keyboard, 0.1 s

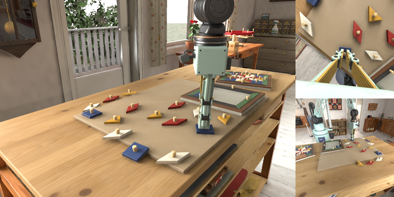R 175 323 660, 0 100 0, 13 0 99, 11. Camera 1198, -1 35 94, 100 2 0

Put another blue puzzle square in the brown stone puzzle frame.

> r9 x11
